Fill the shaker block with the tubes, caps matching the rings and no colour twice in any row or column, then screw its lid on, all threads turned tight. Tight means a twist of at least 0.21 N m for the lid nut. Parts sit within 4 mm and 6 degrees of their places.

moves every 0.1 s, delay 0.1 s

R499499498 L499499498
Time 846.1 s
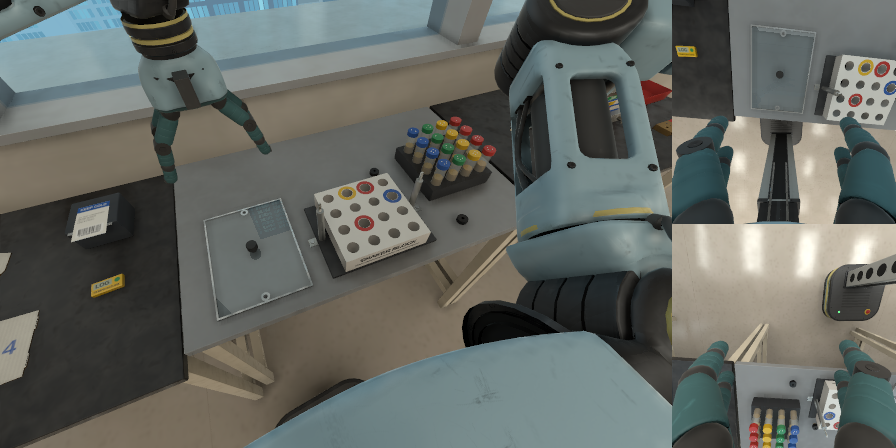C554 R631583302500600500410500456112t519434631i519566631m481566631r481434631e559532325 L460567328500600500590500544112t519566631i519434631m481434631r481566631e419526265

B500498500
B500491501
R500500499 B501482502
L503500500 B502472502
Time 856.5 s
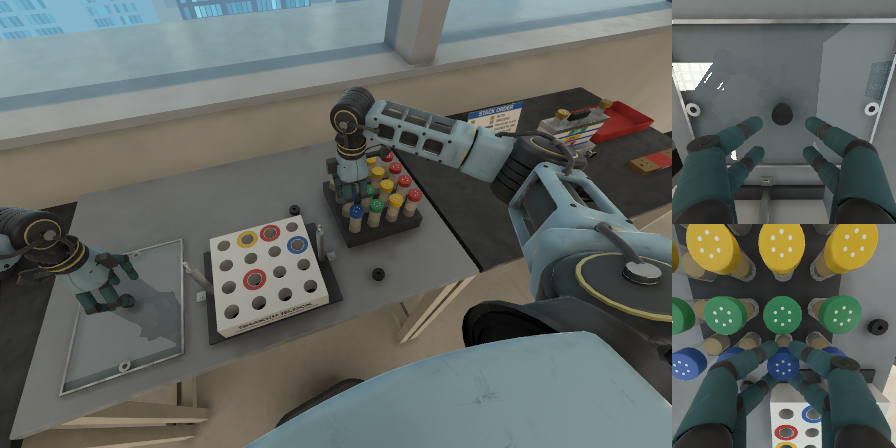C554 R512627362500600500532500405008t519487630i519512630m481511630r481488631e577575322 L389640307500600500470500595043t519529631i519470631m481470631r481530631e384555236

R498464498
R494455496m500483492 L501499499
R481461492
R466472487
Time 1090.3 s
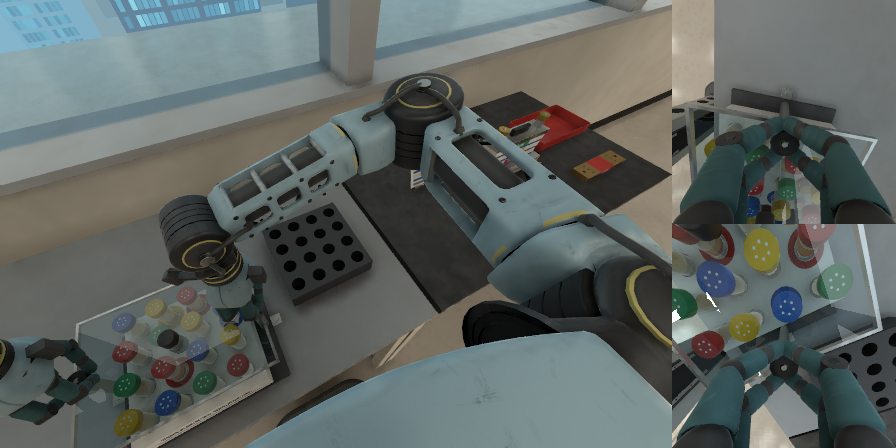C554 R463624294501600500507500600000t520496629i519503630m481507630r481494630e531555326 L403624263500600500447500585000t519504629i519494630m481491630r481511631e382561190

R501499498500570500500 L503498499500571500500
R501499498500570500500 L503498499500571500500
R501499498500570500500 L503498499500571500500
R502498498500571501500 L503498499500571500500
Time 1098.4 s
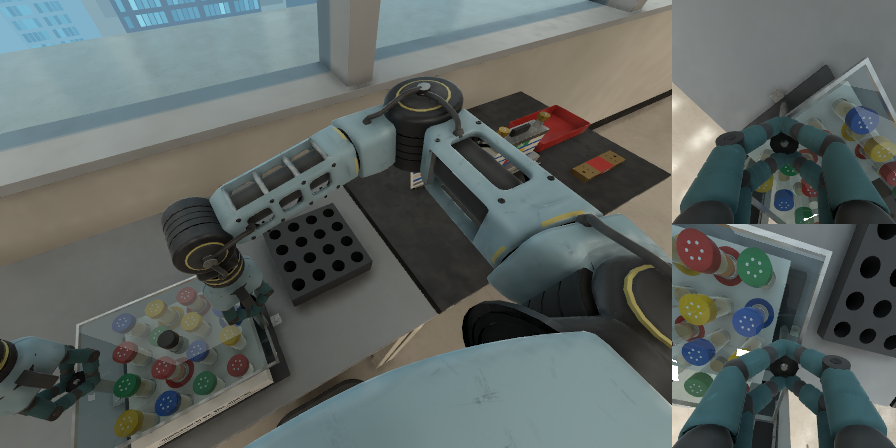C554 R463624294500600500581500558000t521499629i519505630m481504629r481499629e531556326 L403625263500600500531500595000t520500627i519494630m481500627r481506630e382561190

R501498499500572500500 L502498499500573499500
R501498499500572500500 L502498499500573499500
R501498499500572500500 L502498499500572500500
R501498499500573500500 L502498499500572500500
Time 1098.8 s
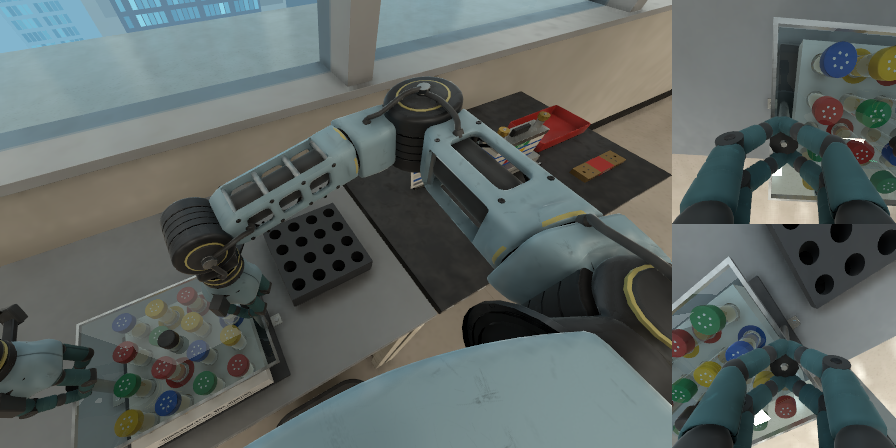C554 R463624294500600500598500480000t521498629i519506631m481504629r481499629e531556326 L403625263500600500591500541000t520499627i519494630m481500627r481506629e382561190

R502498499500573500500i500461467 L502498499500572500500
R502498499500573501500e500500500 L502498499499572500500
R502498499500572501500 L502498499500572500500r500465471
R502498499500572501500t497521486i500464472m500469476r500531475 L502498499500573500500
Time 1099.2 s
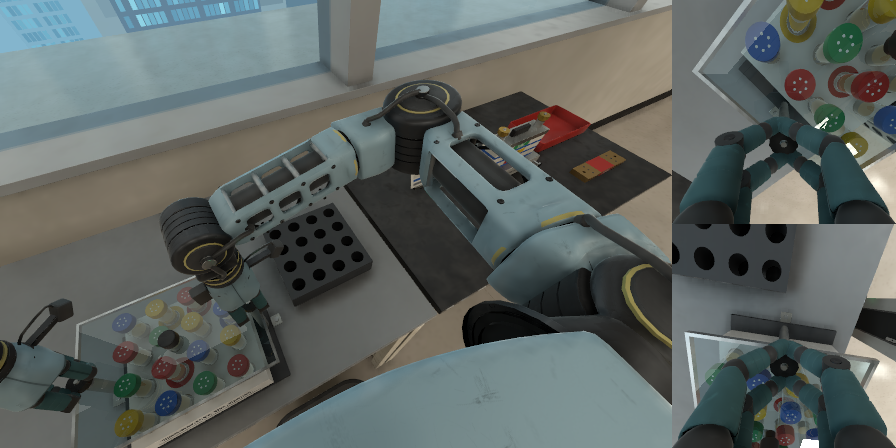C554 R463624294500600500551500414000t521499629i519505631m481504629r481499629e531557326 L403625263500600500592500461000t520498627i519493631m481500627r481506629e382561190

R502498499500560500500t497524483i500462467m500465471r500533471 L502498499500560500500
R501499498499538500500m500464470 L502498499500538501500
R501499498499518500500 Li500539468
R501499498r500529475 Lr500464470
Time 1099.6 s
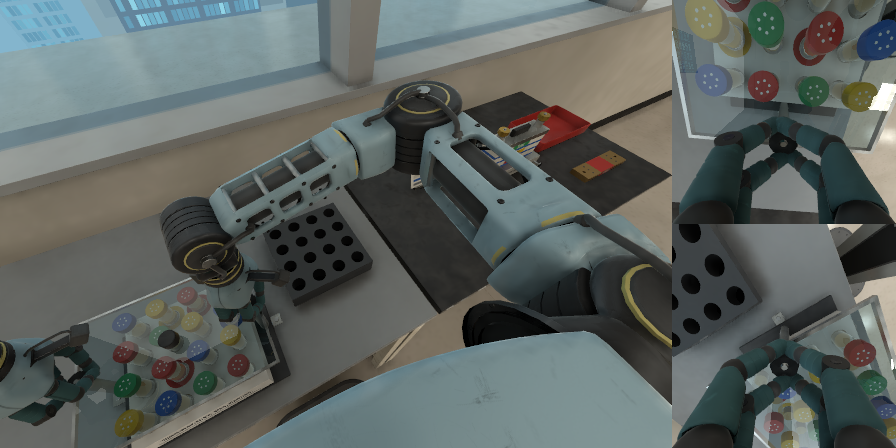C554 R463624294500600500492500400000t521497629i519505631m481508631r481503626e531557326 L403625263500600501551500414000t520498626i519492631m481500626r481507630e382561189

Rm500461468 L503498499499501500500r500463470
hold
Lr500462469
R501499498500503501500 L503499499500502500500
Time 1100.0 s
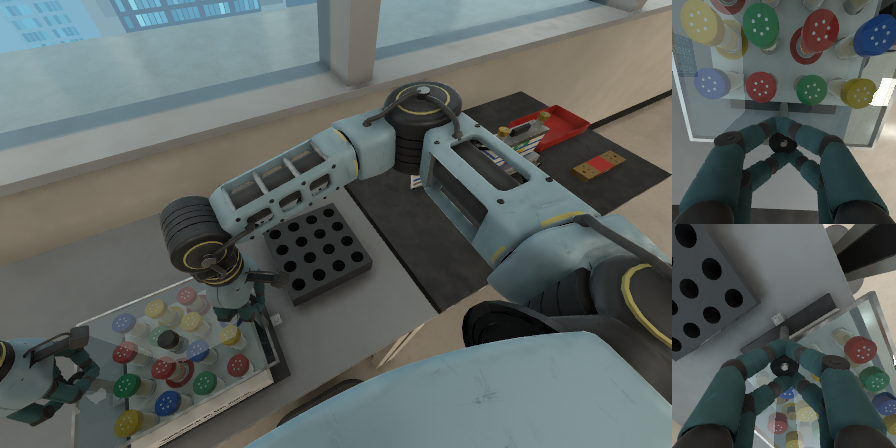C554 R463624294501600500490500401000t521497629i519505631m481510631r481503626e531558326 L403625263500600500550500413000t520498626i519491631m481500626r481508631e382561189

R501499498500513501500 L503499499500512500500
R501499498500524501500 L503499499500523501500
R501499498500531500500 L503499499500530501500
R501499498500531500500 L503499499500530501500r500461468
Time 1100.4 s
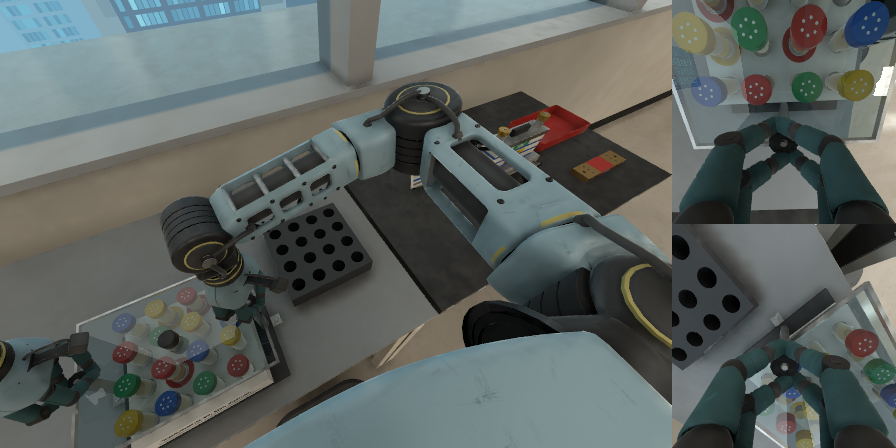C554 R463624294500600500471500404000t521497629i519505631m481511632r481504626e531558326 L403625263500600500532500405000t520497626i519491631m481501625r481508631e382561189

R501499498500523500500i500462468 L503499499500521500500
Rr500526477 L503499499499512500500
Rm500457466 Li500541467
Lm500526479
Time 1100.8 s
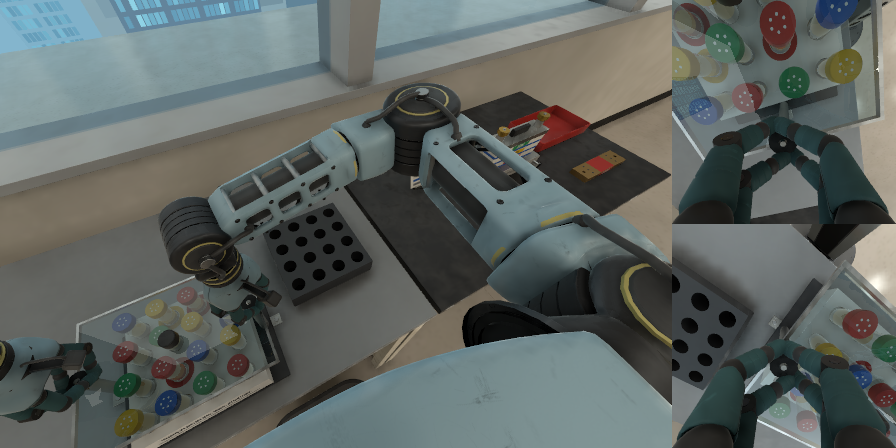C554 R463624294501600500454501411000t520496630i519504631m481512632r481506625e531558326 L403624263500600500514500401000t520496625i519489632m481502625r481509631e382561190

Ri500462467
hold
Rt498522485i500465471m500460471r500522481 Lt499487491i500539471m500523483r500464472
R502499500500500501500t499506495i500482487m500476486r500506495 Lt499500499i500523486m500507495r500480487
Rt499489501i500505498m500499497r500484504 Lt499517505i500500497m500487504r500502498
R502499500t499482503i500514500m500507499r500476506 Lt499523506i500492499m500479506r500510500
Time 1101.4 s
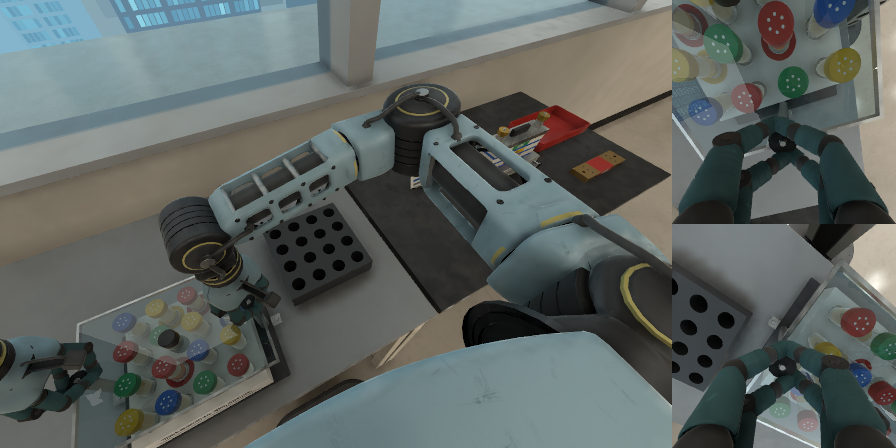C554 R463624294501600500452500412000t520499628i519505631m481512632r481505625e531558327 L403624263500600500514500401000t521496625i519489632m481502625r481509631e382562190

R502499501t499482503i500517501r500477506 Lt499524506i500491500m500477506
Rt499484503i500515502m500506500r500474507 Lt498526506i500491500m500474507
Rt498489502i500506501r500474506 Lt498510501i500494500m500475506
Rt498492501i500501500r500472506 Lt499501500m500481503
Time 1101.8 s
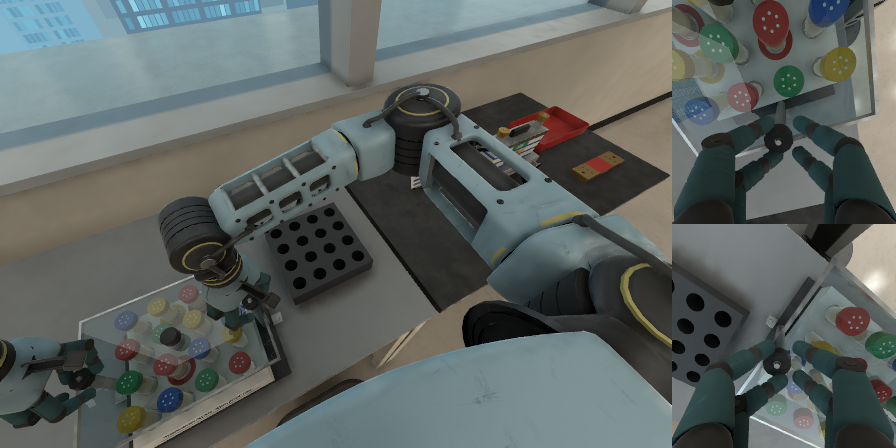C554 R463624294500600500453500412024t519479631i519520631m481519631r481495626e532558328 L403625264500600500513500401025t519522631i519480631m481483630r481518631e382562192

Rt499500500i500499500r500470506 Lt500497500i500500501m500497501
Rt500504500r500491502 Li500502500m500504500
Rt501505500r500505500 Lt500498500m500508499
Rt501504500r500511499
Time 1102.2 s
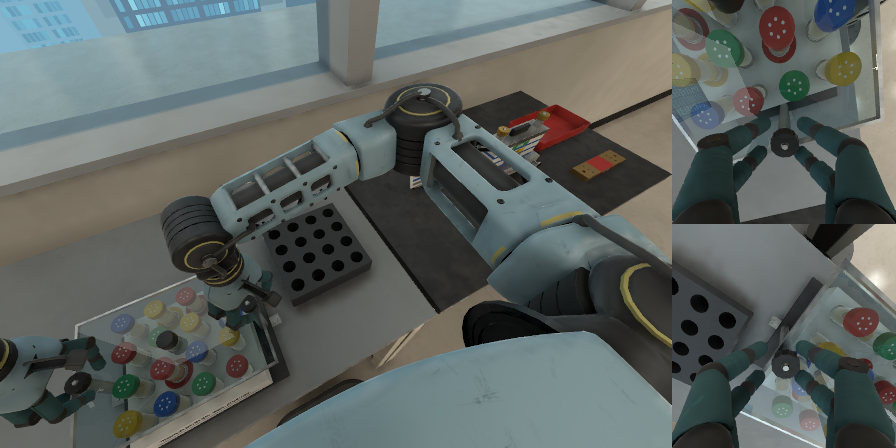C554 R463624294500600500452500412027t518477631i519520631m481520631r481469632e531558326 L403624263500600500513500401025t519520631i519479631m481474632r481519631e381562190

hold
hold
Lm500501500
hold
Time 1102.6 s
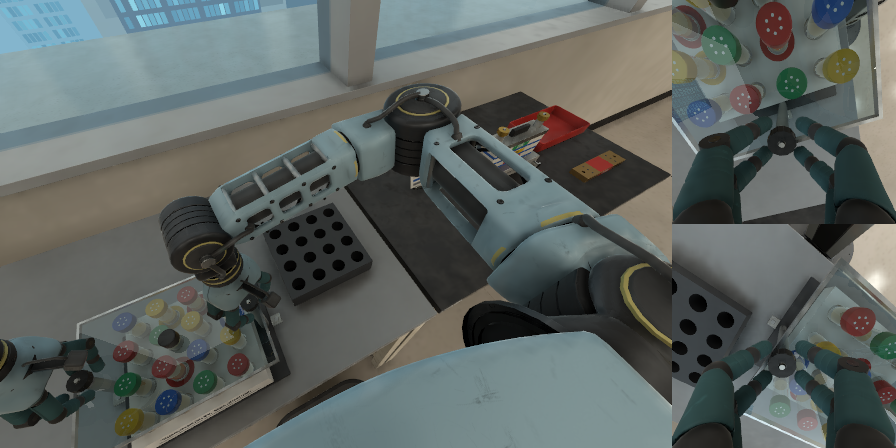C554 R463624294500600500452500412023t519481631i519520631m481520631r481479631e531558327 L403625263500600500513500401023t519519631i519480631m481480631r481519631e382562190

hold
hold
R501500499500496500500t500503499i500496499m500496499r500504499 L501499500500496500500t500497499i500504499m500504499r500495498
R502500500500490500500t500510497i500487496m500487496r500513496 L501499500500490500500t500490497i500515495m500515495r500484494
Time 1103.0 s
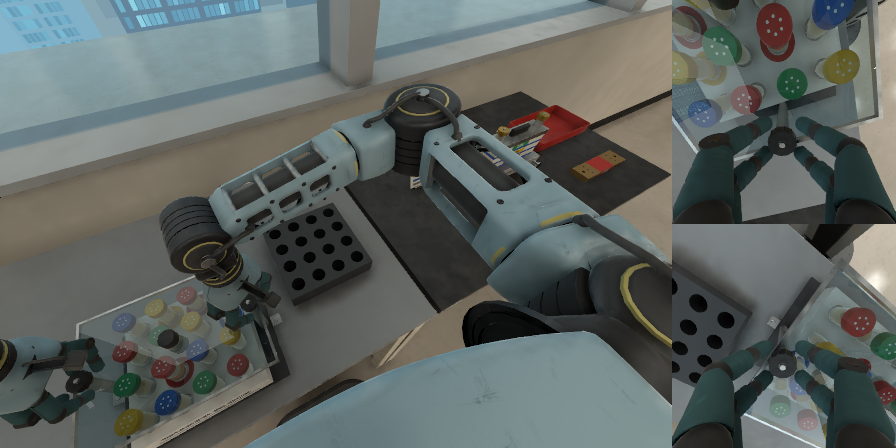C554 R463624294500600500452500412023t519481631i519520631m481520631r481480631e531558327 L403624263500600500513500401023t519519631i519480631m481480631r481519631e382562190

R502500500500474500500t500504499i500495499m500495499r500505499 L501499500500473500500t500496499i500506498m500507498r500493498
R502499500500457500500t500509497i500487495m500487495r500514495 L501499499500457500500t500490496i500516493m500517493r500484493
R501499499500445500500t500496501i500505502m500505502r500496502 L502499499500445500500t500504502i500494503m500495502r500508503
R501499499500440500500r500495502 L502499499501440500500i500492504m500493503r500510504
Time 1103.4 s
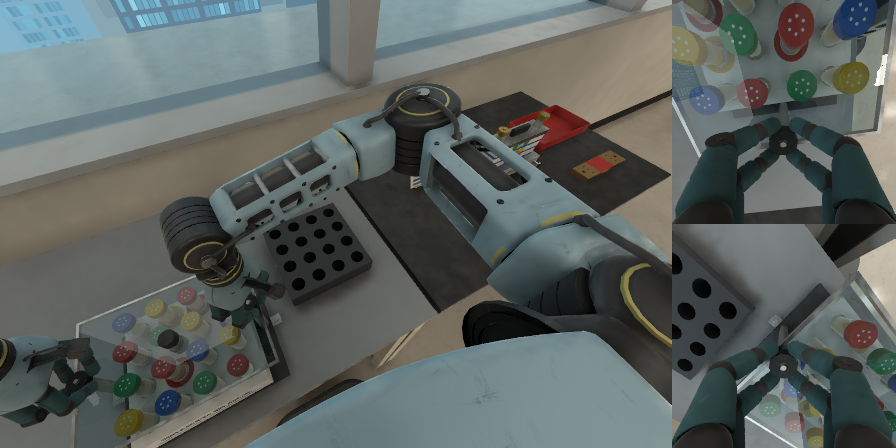C554 R463624294500600500475500403008t519487630i519511629m481511629r481488629e531558327 L403624263500600500537500407006t519512629i519490628m481489629r481509628e382562190

R501499499500439500500t500493502i500507503m500509503r500492503 L502499499500439501500t500507503i500488505m500489504r500514505
R501500499500442500500t500497501m500504501r500496501 L501500499500442501500t500503501i500490503r500510503
R501500500500458500500i500502501 L501500500500458500500i500496501m500499500r500502500
Li500501499r500498499
